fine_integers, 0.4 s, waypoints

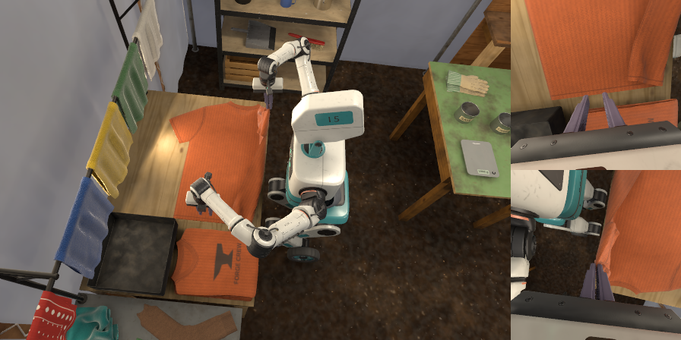R 264 -263 1014, -13 0 -99, 99 3 -13, 4. L 491 252 889, 0 0 -100, -100 -2 0, 33. Base. Camera 306 747 2304, -1 -46 -89, -99 -9 6
26359,-26289,101395,-21231,-21849,1361,384,49084,25203,88899,-22374,22036,21,3295,0,0,0

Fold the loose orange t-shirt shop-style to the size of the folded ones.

25325,-26286,101494,-21357,-21602,1406,571,49067,25206,88915,-22370,22033,20,3295,10,1,0
